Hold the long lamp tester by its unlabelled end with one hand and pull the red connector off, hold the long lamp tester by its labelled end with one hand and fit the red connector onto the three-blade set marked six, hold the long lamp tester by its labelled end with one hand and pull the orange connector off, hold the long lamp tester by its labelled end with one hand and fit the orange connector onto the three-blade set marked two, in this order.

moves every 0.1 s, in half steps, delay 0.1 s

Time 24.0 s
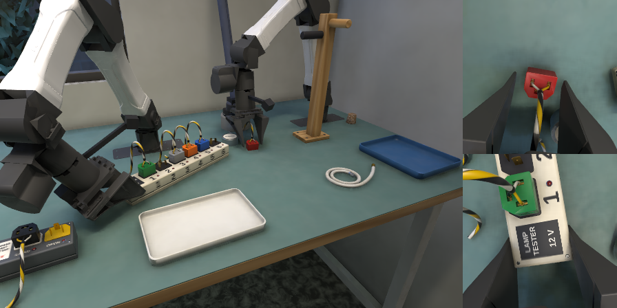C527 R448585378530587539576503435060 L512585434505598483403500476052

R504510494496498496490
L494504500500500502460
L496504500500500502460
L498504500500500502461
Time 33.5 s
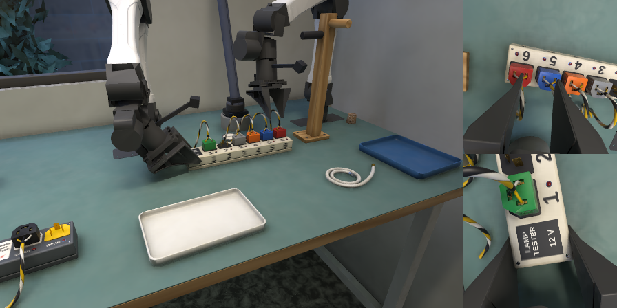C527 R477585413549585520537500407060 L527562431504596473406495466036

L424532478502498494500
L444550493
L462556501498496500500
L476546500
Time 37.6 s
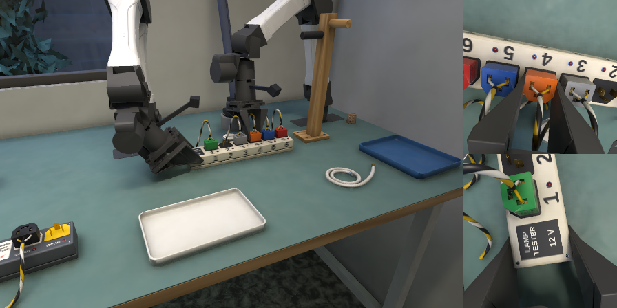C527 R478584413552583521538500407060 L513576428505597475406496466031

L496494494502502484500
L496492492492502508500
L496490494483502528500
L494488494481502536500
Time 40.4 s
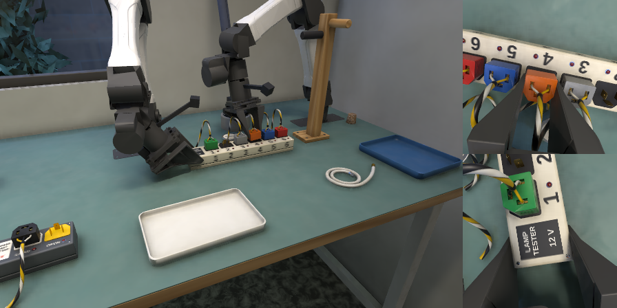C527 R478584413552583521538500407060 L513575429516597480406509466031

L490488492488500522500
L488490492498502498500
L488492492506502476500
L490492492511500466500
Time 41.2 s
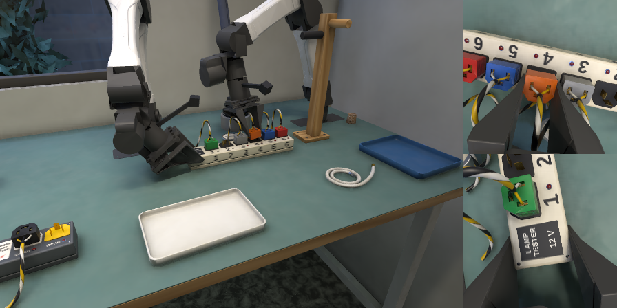C527 R478584413553582522537500407060 L513574429520596482407513466031

hold
hold
L492494496496502506500
L490488496494502512500
L490474494492502520500
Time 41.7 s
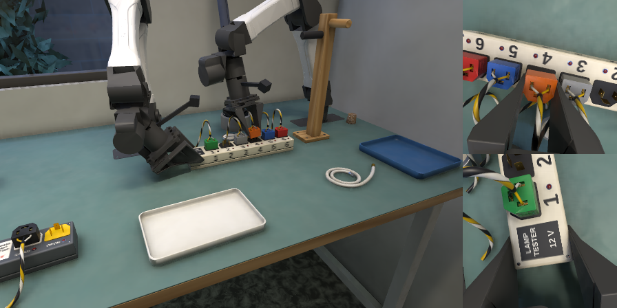C527 R478584413553582522537500407060 L513573428521596481407514466031

L488460490491504526500
L484444482493504526500
L480434476496504522500
L461438469
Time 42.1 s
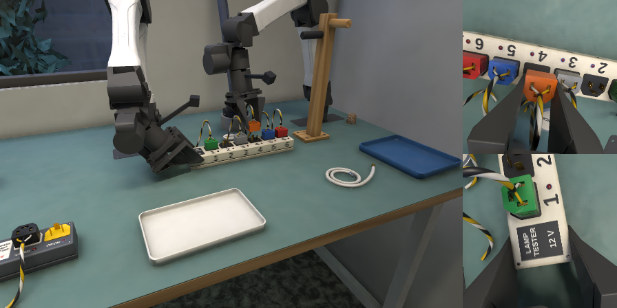C527 R478584413553582522537500407060 L513567427511597477406503466031

L441448469502502506500
L425478472
L420508478504500496500
L432538493504498496500
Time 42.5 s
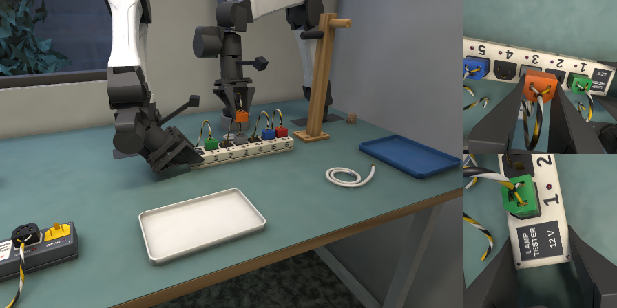C527 R478584413553582522537500407060 L502559420504597474406495467031

L448558501
L466564503500496500500
L474558501
L480544498
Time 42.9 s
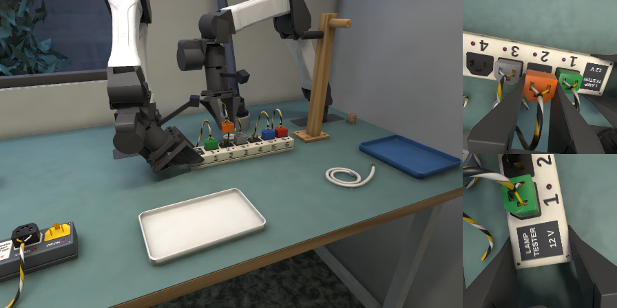C527 R478584413553582522537500407060 L495567420507597476406499467031

L484532496
L490518496498498504500
L494510496498500502500
L496504498
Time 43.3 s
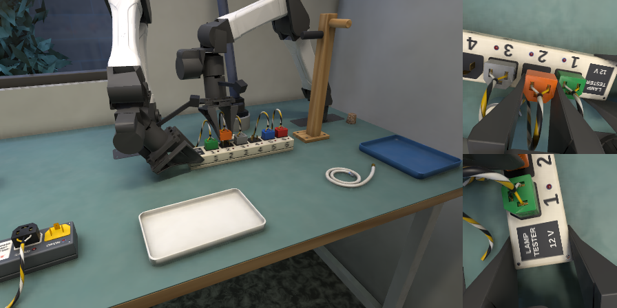C527 R478584413553582522537500407060 L493572420506597476406497467031

hold
L498502498500500500500
L498502498
hold
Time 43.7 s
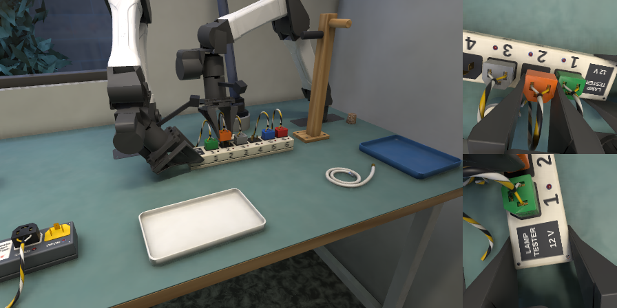C527 R478584413553582522537500407060 L493572420506597476406497467031

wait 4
L504502500500500498500
L508502502500498496500
L512502502500498494500
L514504504500496492500
L512504502
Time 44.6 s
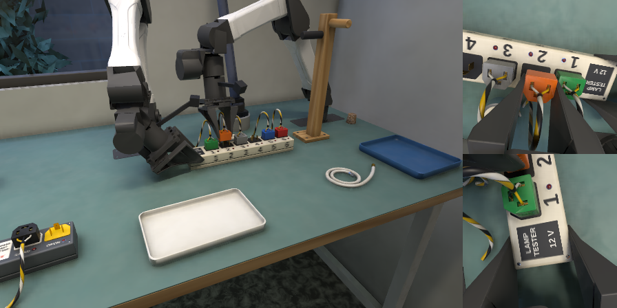C527 R478584413553582522537500407060 L493572420506597476406498467031

L506504502500498496500
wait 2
L502502500500500498500
L502504500
L504510502500500496500
L504514502
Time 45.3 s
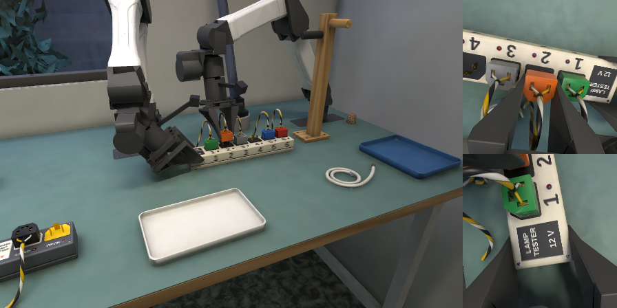C527 R478584413553582522537500407060 L494572421508597476406500466031

hold
L502510500500500496500
hold
hold
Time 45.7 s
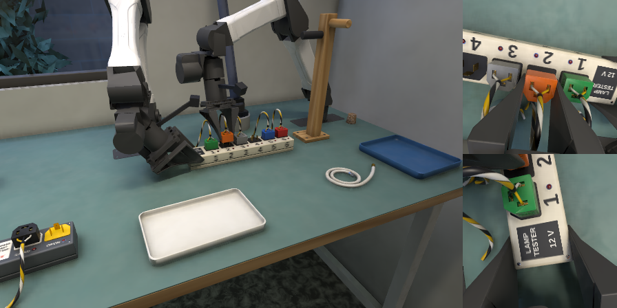C527 R478584413553582522537500407060 L494573421509597476406501466031

hold
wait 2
L500516500500498504500
L498528500500496508500
L496534500
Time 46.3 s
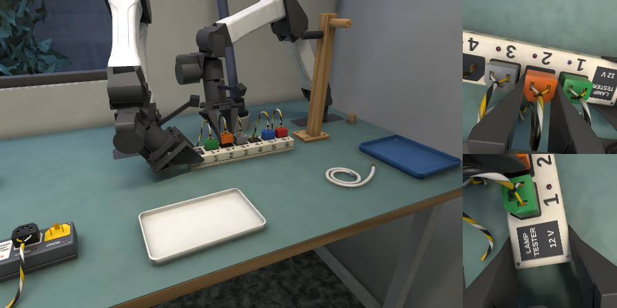C527 R478584413553582522537501407060 L494574421509597476406501466031

L494536500500496508500
L494534500498498514500
L494534500498498518500
L494536500502498512500
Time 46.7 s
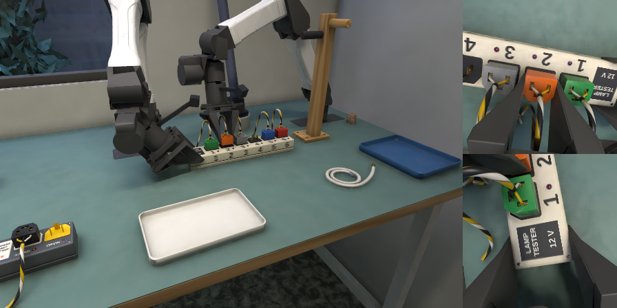C527 R478584413553582522537501407060 L495576421506596473406496465031

L494538500508498498500
L494540500514498484500
L494542502516498478500
L494540502512500492500
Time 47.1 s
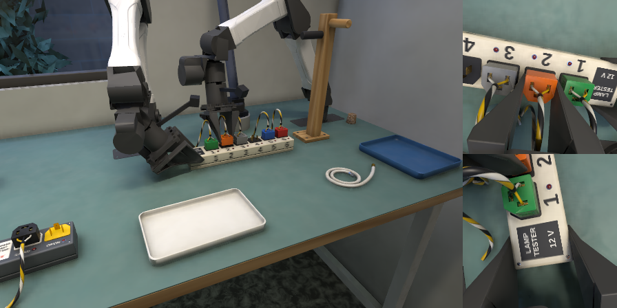C527 R478584413553582522537501407060 L495576420508596473406498465031

L496538502506500508500
L492534500502500522500
L492532500500500524500
L494534502506498514500
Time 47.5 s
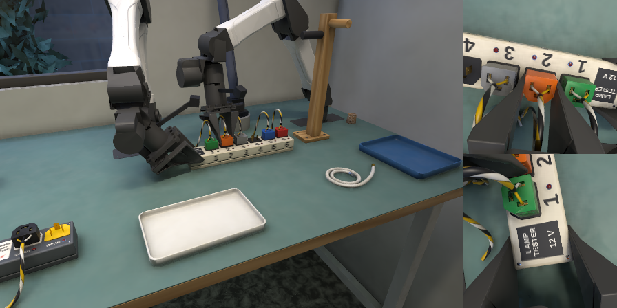C527 R478584413553582522537501407060 L495577420508595471406497465031

L494534502510498502500
L494534502514498498500
hold
hold
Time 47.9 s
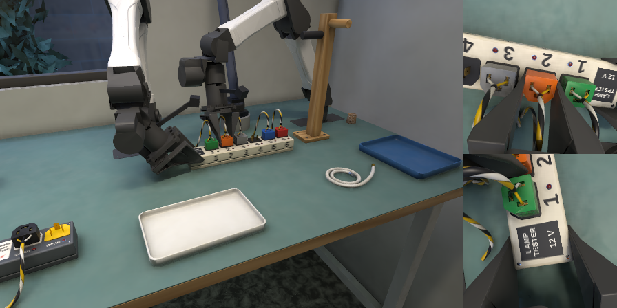C527 R478584413553582522537501407060 L495577420507596471406497465031

L494536502518498500500
L494536502524498500500
L496536502520500508500
L496534504514500518500
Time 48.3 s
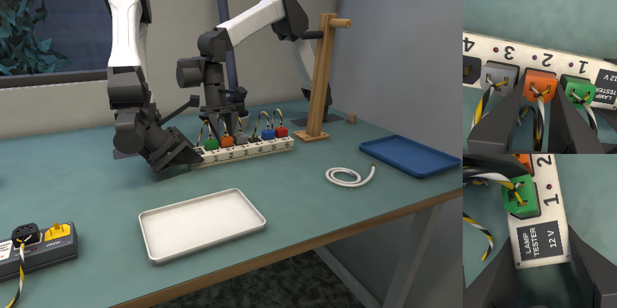C527 R478584413553582522537501407060 L495577420509597475406500465031

L496534504510500516500
L494534504510500508500
L494534504512498502500
hold
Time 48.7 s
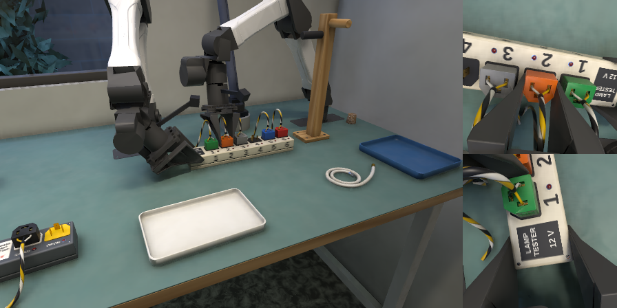C527 R478584413553582522537501407060 L495577420504597476406496466032

hold
L496524502508498502500
L496514502504498500500
L496504502500498500500
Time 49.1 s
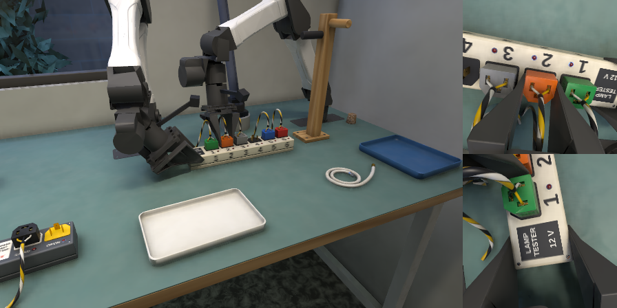C527 R478584413553582522537501407060 L495577420505597477406497466031

L496496502498498498510
L496496500498498498505
hold
hold
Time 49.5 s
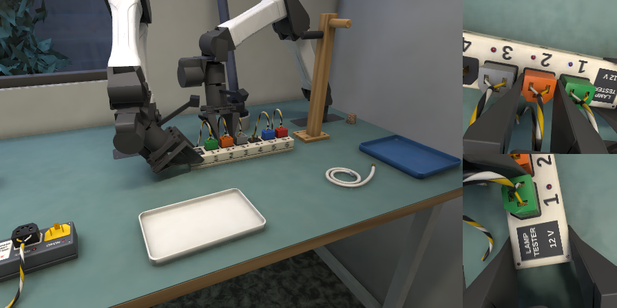C527 R478584413553582522537501407060 L494577420506597476406497466036

L504498500
L504490502498500500500
L506480504498500502500
L508468504496502502500
L510462504496502504500
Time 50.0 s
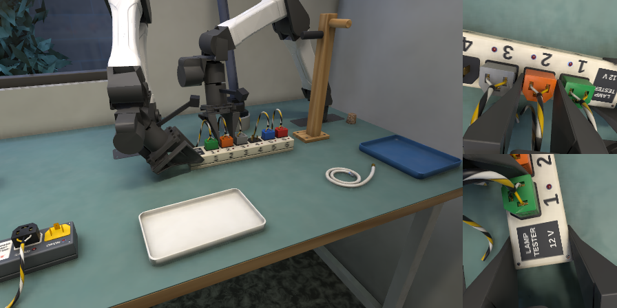C527 R478584413553582522537501407060 L494575421505597476406497466036

L510470502
hold
hold
hold
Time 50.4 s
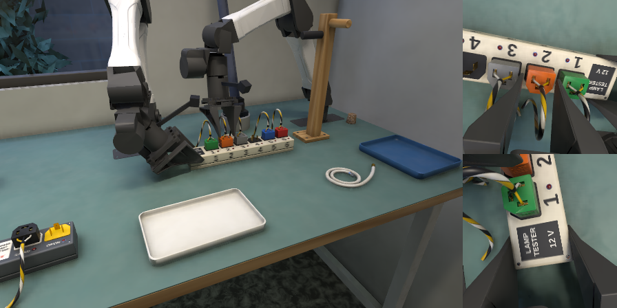C527 R478584413553582522537501407060 L495571421503597474406494466036

L504482502498502500500
R488514494 L504468502496502504500
R478514490 L510442504494502506500
R462512481498498508500 L518422508492502508500
R437510469500494508500 L538416523496502502500
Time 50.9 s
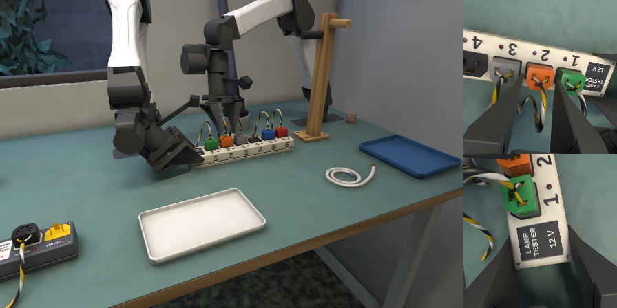C527 R478584413553582521537501407060 L495568421501596473406491466036

R413506458500490508500 L559418535500502494500
R393506452500486508500 L581432548506502484500
R381504454500482506500 L595446554510502476500
R373504455500480506500 L589458550513502474500
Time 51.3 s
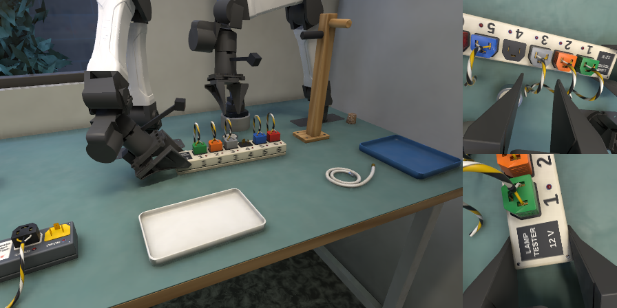C527 R469584406553582521534502406060 L499555424497596470406487467036

R371504457502478504500 L575470540510504476500
R371506457 L553480527
R375506457500476504500
R379506458500476504500
